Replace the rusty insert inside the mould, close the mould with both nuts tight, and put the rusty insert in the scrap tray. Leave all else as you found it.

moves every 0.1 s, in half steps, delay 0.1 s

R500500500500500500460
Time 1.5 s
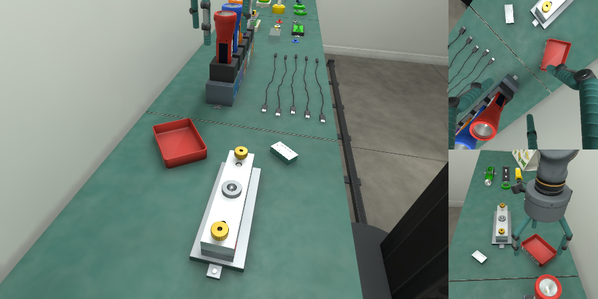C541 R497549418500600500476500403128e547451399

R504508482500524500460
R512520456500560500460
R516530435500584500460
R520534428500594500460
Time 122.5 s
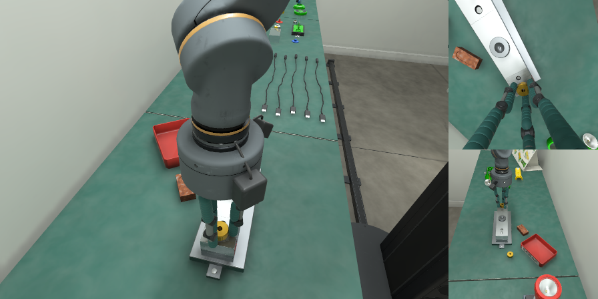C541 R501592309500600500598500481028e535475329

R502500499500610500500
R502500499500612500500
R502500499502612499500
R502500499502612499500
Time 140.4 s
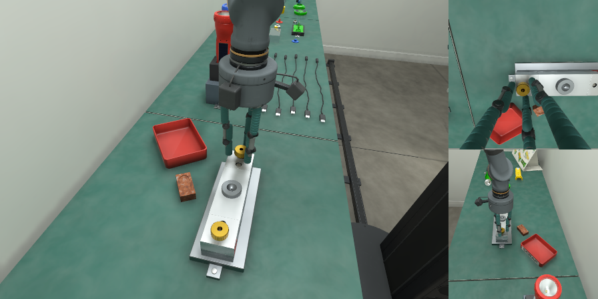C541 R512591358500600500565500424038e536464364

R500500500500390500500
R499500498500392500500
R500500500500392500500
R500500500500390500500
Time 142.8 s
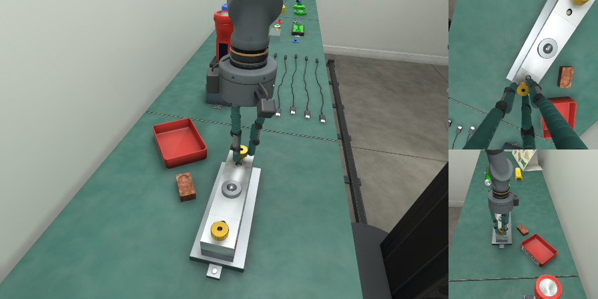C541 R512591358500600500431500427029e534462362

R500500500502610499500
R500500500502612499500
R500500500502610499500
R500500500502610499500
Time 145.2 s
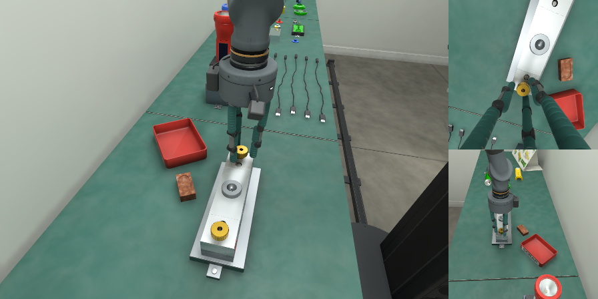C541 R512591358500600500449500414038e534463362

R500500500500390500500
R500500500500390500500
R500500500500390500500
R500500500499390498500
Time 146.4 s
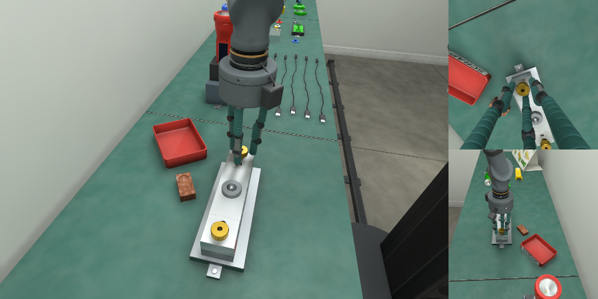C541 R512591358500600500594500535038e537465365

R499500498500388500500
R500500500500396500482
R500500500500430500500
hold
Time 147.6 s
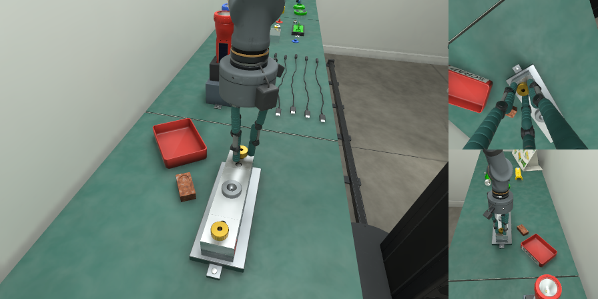C541 R512591358500600500597500476028e537464365

R500500500500612500500
R500500500500612500500
R500500500500610500500
R500500500500612500500
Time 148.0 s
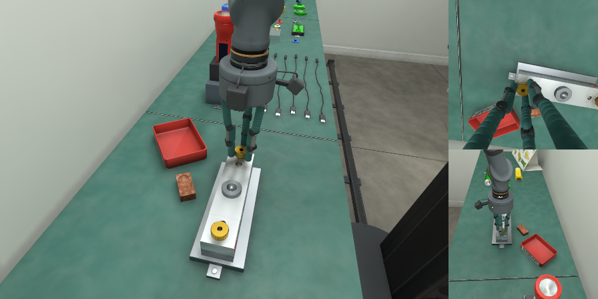C541 R512591358500600500547500412028e536464364

R500500500502612499500
R500500500502612499500
R500500500500610500500
R500500500500610500500
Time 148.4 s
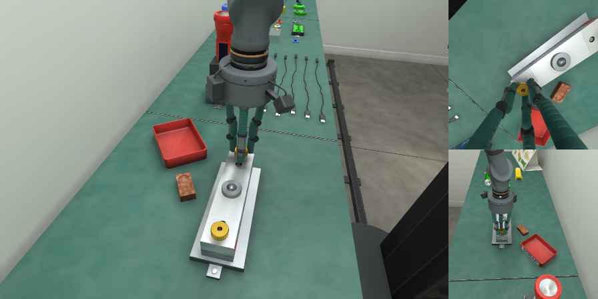C541 R512591358500600500466500406028e534463363

R500500500500610500500
R500500500500612500500
R500500500502612499500
R500500500502610499500
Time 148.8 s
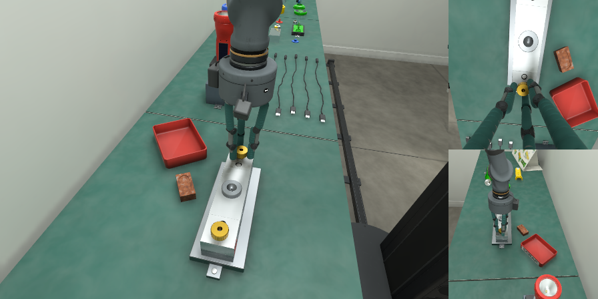C541 R512591358500600500408500461028e533463362

R500500500500610500500
R500500500500612500500
R500500500502612499500
R500500500502612499500
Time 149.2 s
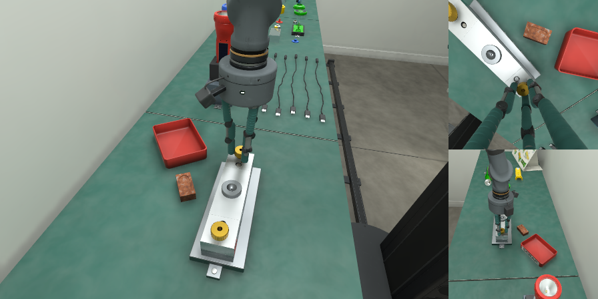C541 R512591358500600500409500542028e533462361

R500500500502610499500
R500500500502596499510
R500500500500520500500
R500500500500438500500
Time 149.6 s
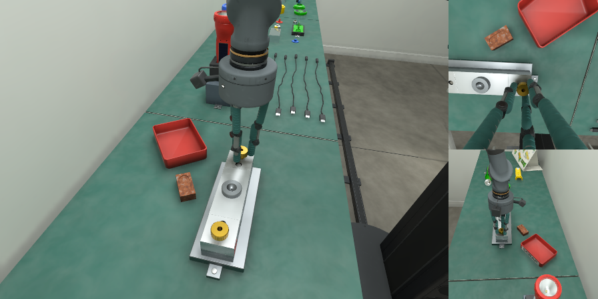C541 R512591358500600500445500583032e532462360

R500500500500398500500
R500500500500390500500
R500500500500390500500
R500500500500390500500
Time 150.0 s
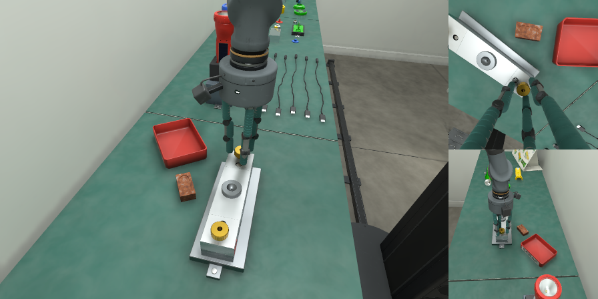C541 R512591358500600500402500519038e533462361

R500500500499390498500
R500500500499390498500
R500500500498390501500
R500500500498390501500
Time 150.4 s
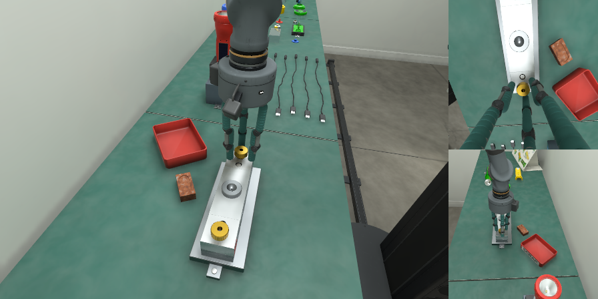C541 R512591358500600500419500441038e533463362

R500500500500392500500
R500500500499390498500
R500500500499390498500
R501500502497390499500
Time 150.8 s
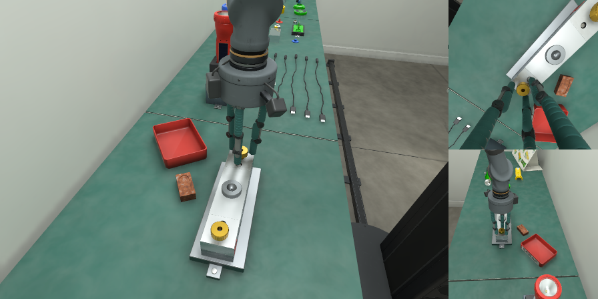C541 R512591358500600500488500401038e534463363

R501500502498390501500
R500500500500390500500
R501500497500390500500
R500500500499390498500
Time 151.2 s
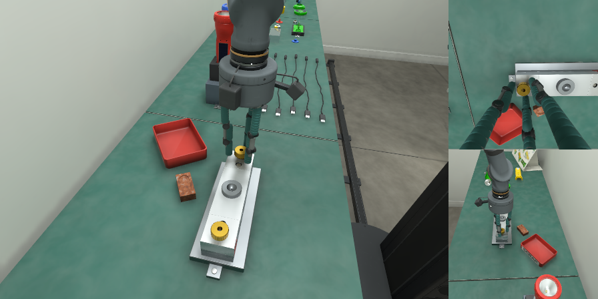C541 R512591358500600500565500424038e535464364

R500500500499390498500
R500500500498390501500
R500500500498390501500
R501500502500392500500
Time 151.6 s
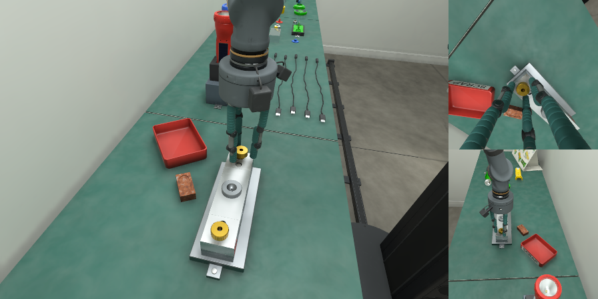C541 R512591358500600500600500496038e536464365

R500500500500392500500
R500500500500396500482
R500500500500428500500
R500500500500464500500
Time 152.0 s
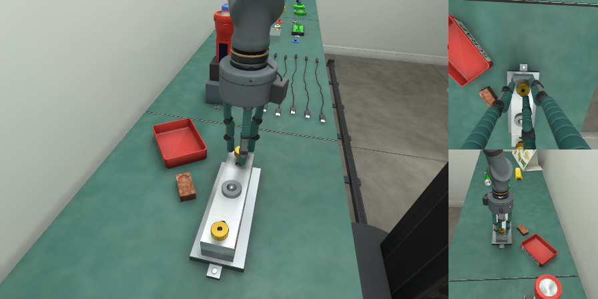C541 R512591358500600500579500561032e537465365

hold
R500500500499498498500
hold
hold
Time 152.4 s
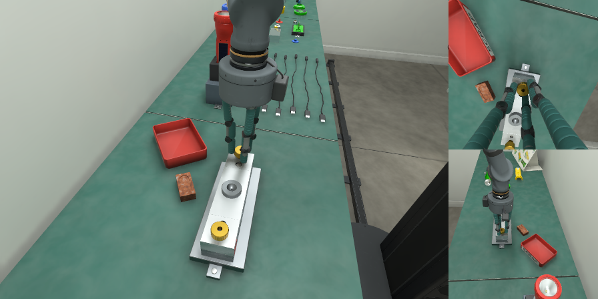C541 R512591358500600500576500565028e537465365

hold
hold
R500500500500546500500
R500500500500592500500
R500500500500612500500
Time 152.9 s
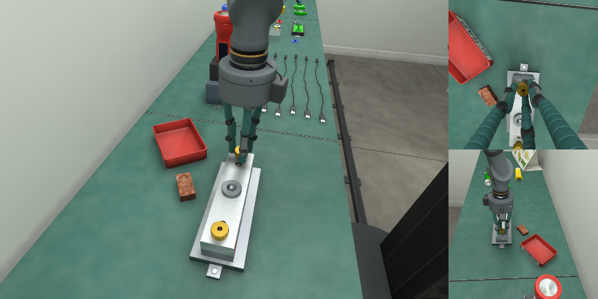C541 R512591358500600500593500537028e537464365

R500500500502612499500
R500500500502610499500
R500500500502610499500
R500500500502610499500
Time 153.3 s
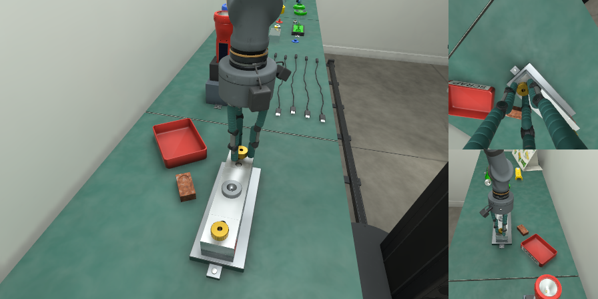C541 R512591358500600500590500456028e536464364

R500500500502612499500
R500500500502612499500
R500500500502612499500
R500500500502612499500
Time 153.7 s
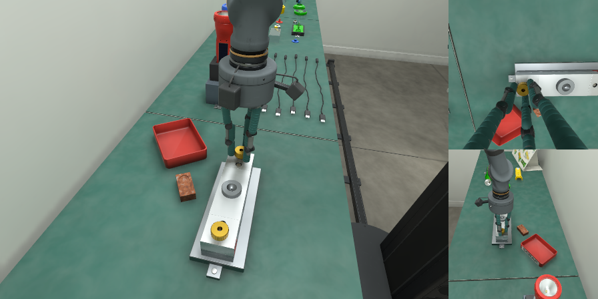C541 R512591358500600500527500404028e535463363

R500500500502610499500
R500500500502610499500
R500500500502610499500
R500500500502610499500
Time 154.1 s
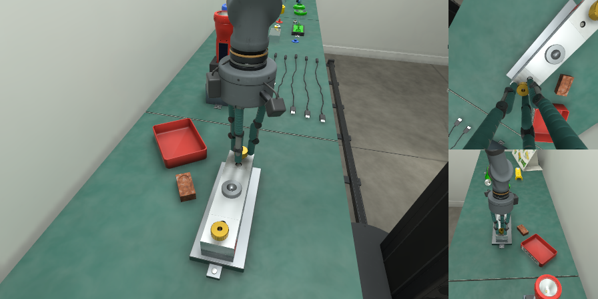C541 R512592358500600500448500415028e534463362

R500500500502612499500
R500500500502612499500
R500500500502610499500
R500500500502610499500
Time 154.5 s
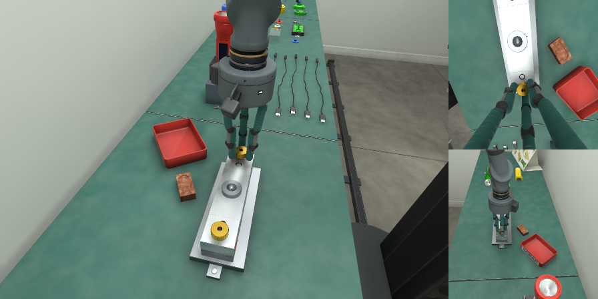C541 R512592358500600500402500481028e533463362

R500500500502612499500
R499500498502612499500
R499500498502612499500
R499500498502610499500
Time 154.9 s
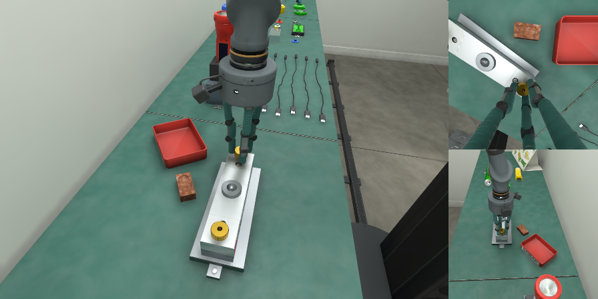C541 R512592358500600499420500560028e532463361

R499500498502594499510
R499500498502520499500
R500500500502436499500
R500500500500394500500
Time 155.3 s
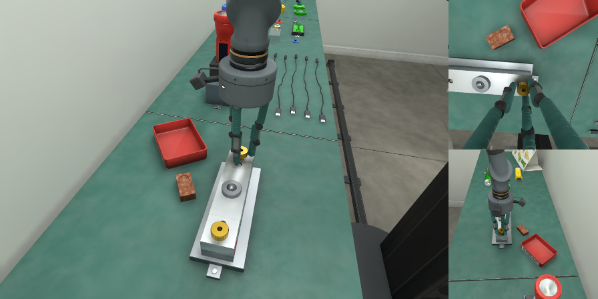C541 R512592358500600500431500572038e532463360

R501500502500390500500
R500500500500390500500
R500500500499388498500
R500500500497390499500
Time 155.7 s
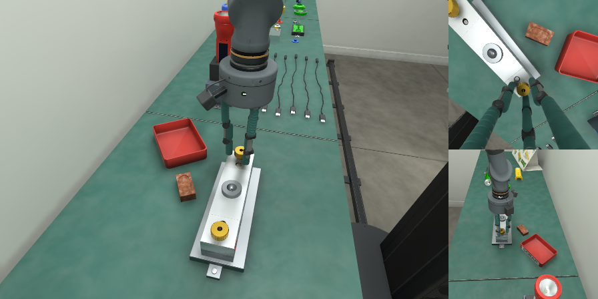C541 R512592358500600501400500497038e533463360

R500500500497388499500e507504514
R501500502500388500500
R501500502500390500500
R501500497497390499500
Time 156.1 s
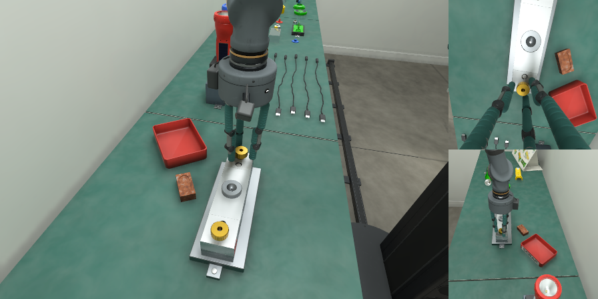C541 R512592358500600501435500424038e534463362

R499500498497390499500
R501500502498388501500
R501500502500388500500
R500500500500390500500
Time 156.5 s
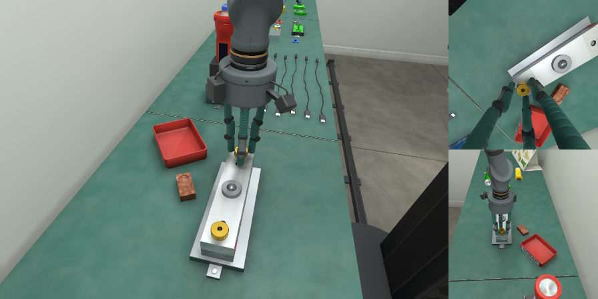C541 R512592358500600500512500401038e535464363

R499500498500390500500
R500500500499390498500
R500500500499388498500
R500500500498388501500
